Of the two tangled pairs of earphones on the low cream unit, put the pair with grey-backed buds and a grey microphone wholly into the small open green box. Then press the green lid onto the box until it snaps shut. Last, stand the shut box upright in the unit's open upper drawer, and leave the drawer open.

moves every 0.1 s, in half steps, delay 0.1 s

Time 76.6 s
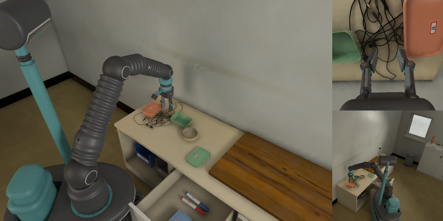C538 R494712528499600499426500567045e449609455

R504532505
R499530502
R498518499
hold
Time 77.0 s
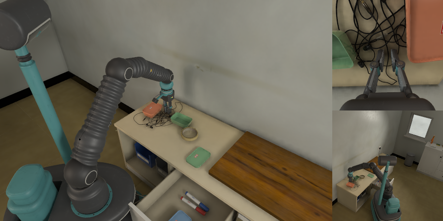C538 R494719529500600500426500567015e451612458

hold
R500502500500500500485
hold
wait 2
R500500500
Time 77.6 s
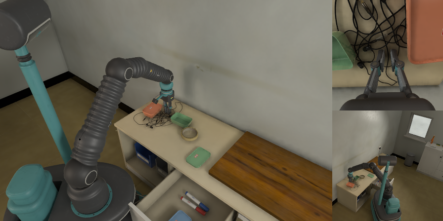C538 R494719529500600500426500568008e451612458

hold
hold
hold
hold
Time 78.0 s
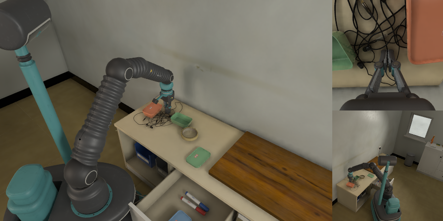C538 R494719529500600500426500567001e451612458

R504476505
R508452509
R510444510
R507452508
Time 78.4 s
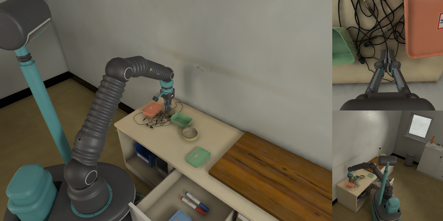C538 R495714530500600500426500567001e450611457

R504470505
hold
hold
hold
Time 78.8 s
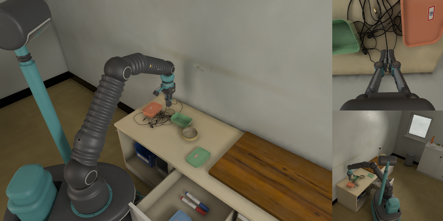C538 R496708531500600500426500567001e450610456

hold
R496526495
R495540491
R502490501
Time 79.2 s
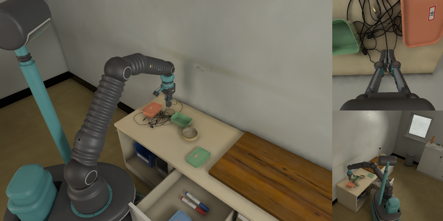C538 R496709531500600500426500567001e450611456

R509428515
R505452509
R498510496
R502486504
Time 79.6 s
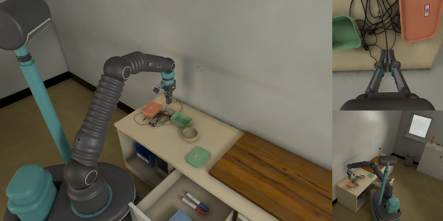C538 R497703532500600500426500567001e450610456

R509430515
R505454509
R498510496
R500486503
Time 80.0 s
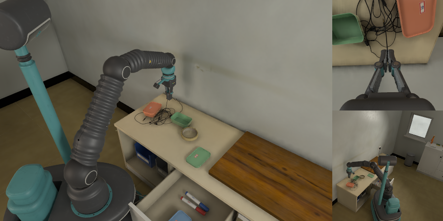C538 R497697534500600500426500567001e449609455

R509430515
R505456509
R500512497
R502486501
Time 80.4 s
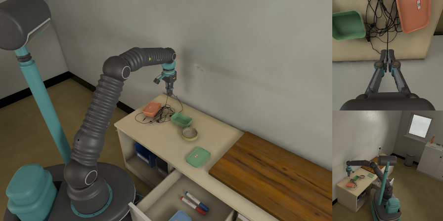C538 R498691535500600500426500567001e449609455

R509426515
R509428515
R504474505
R500498500
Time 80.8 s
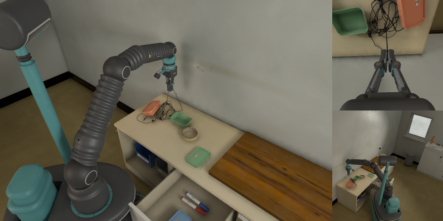C538 R499683536500600500426500567001e449609455

hold
hold
hold
hold
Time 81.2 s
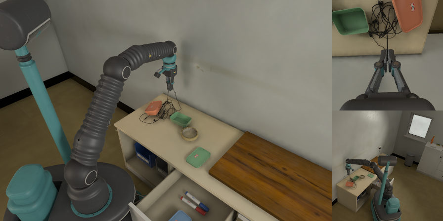C538 R499683537500600500426500567001e449609455

hold
hold
hold
hold
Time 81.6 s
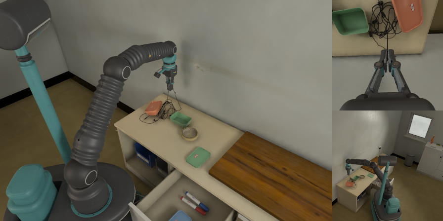C538 R499683537500600500426500567001e449609455

R465524463
R434548429
R463524459
R530482530
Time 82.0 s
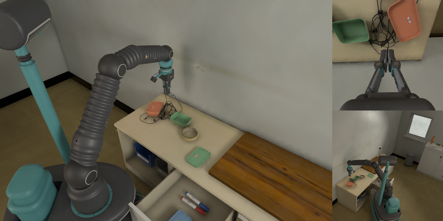C538 R492688529500600500426500567001e445603450

R570454574
R535478537
R475518471
R432542428
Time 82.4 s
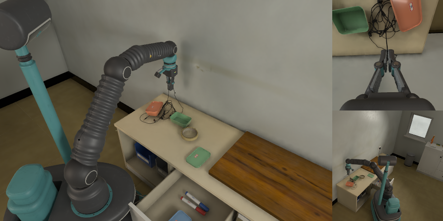C538 R500683537500600500426500568001e450610456

R462522458
R523482525
R570456574
R561462565
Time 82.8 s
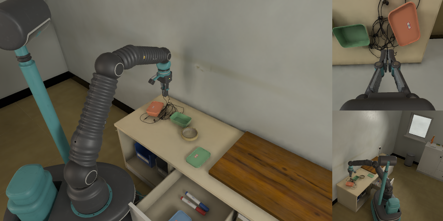C538 R494686531500600500426500567001e446604451

R530480530
hold
R502498501
hold
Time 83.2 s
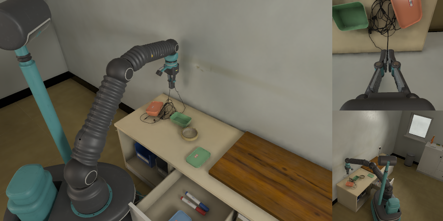C538 R502681539500600500426500567001e451612458

hold
hold
hold
hold
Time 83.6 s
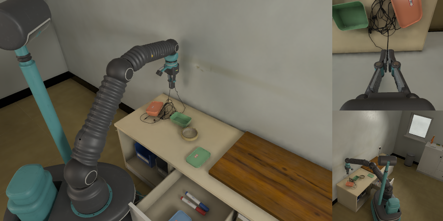C538 R502681539500600500426500567001e451612458

hold
hold
hold
hold
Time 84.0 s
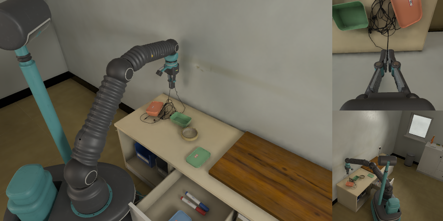C538 R502681539500600500426500567001e451612458

hold
R470530467
R439560435
R450542447
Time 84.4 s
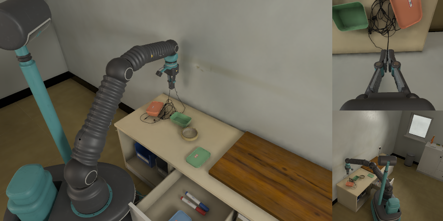C538 R500684537500600500426500568001e450610456

R510488510
R555448557
R528476526
R470530464
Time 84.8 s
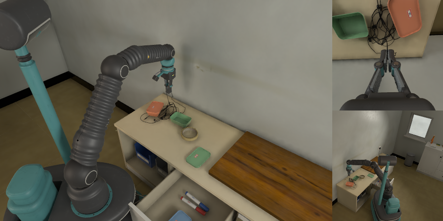C538 R499684536500600500426500567001e449609455

R450544447
R497500498
R550452553
R555448557
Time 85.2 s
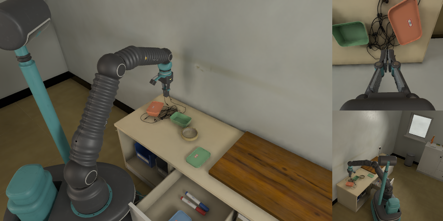C538 R495688532500600500426500567001e446605452

R528474529
hold
hold
hold
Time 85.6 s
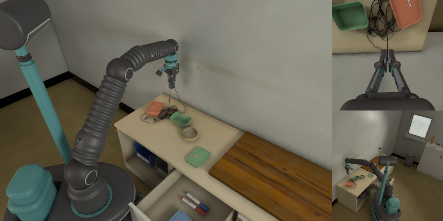C538 R502681539500600500426500567001e451612458

hold
hold
hold
hold
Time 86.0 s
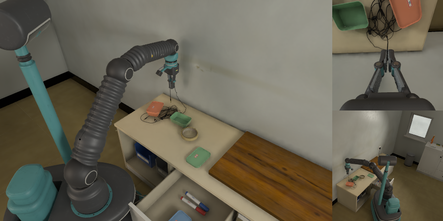C538 R502681539500600500426500567001e451612458

hold
hold
hold
hold
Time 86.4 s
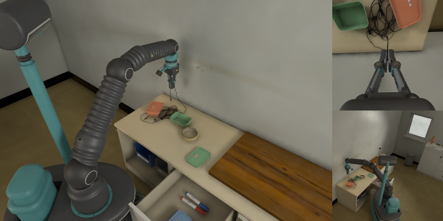C538 R502681539500600500426500567001e451612458

hold
R521494486502492497500
R544488473504482495500
R564480459505474494500
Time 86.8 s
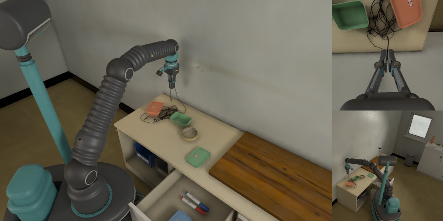C538 R503681539501600501425500566001e451612457

R575480452506470492500
R581478447506466489500
R583480445506464489500
R581482441506466489500
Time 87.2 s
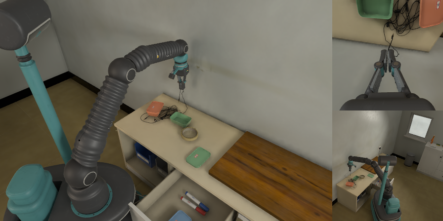C538 R518677529505600505413502549001e456609450

R578492438505468491500
R569508430502470494500
R565520422501472496500
R561528418499474494500
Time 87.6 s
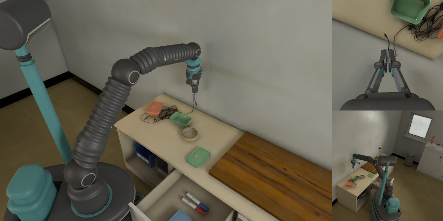C538 R534676516509599510404506526001e461607442

R559532417499474494500
R556532417499474494500
R555530421499476494500
R545528439498480496500
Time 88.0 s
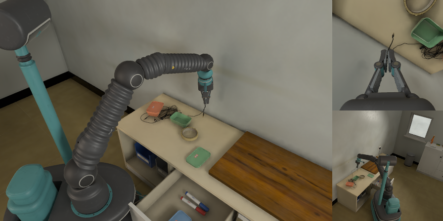C538 R547682498511599512401510507001e465605434

R533530454498486496500
R522534471
R515540487
R509544505501496498500
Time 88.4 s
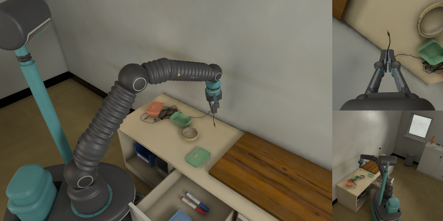C538 R555689488512598513401512497001e469606430

R508544516504492495500
R505544524503490492500
R502546527503490492500
R504546528505490494500
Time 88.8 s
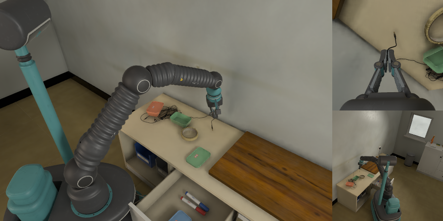C538 R556698490514598515401515492001e472609432

R504544528505492494500
R504546528502492494500
R505544526502490494500
R505542524501490496500
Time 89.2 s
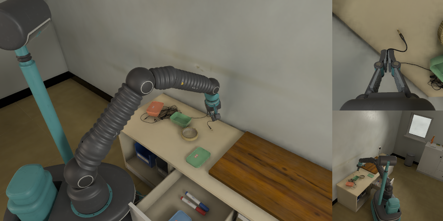C538 R557708496517597518403520486001e474613436

R503536522501492496540
R502522514502496497540
R502508504501498498540
R500498500500500500540
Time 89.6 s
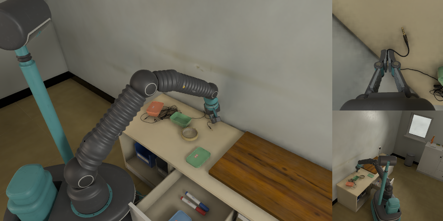C538 R558716501519596520404522481001e476617439

R500500500500500500540
R500498500500500500532
hold
hold
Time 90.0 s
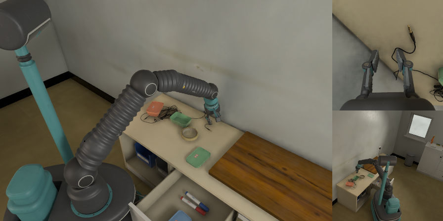C538 R558716501519596520405523481041e476617439

R498496499
R495476491
R492454481500502500515
R493448477500510503500
